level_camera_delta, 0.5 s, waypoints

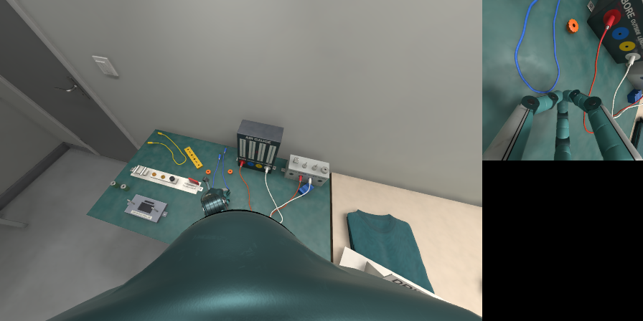R -71 743 285, 37 82 43, 93 -29 -24, 0, tips 0 -8 153, 7 4 154, -7 4 154. Base. Camera 1598, 0 83 55, 100 0 0

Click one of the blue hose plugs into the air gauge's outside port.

R491507498500500502501t500505497i493496496m506496496
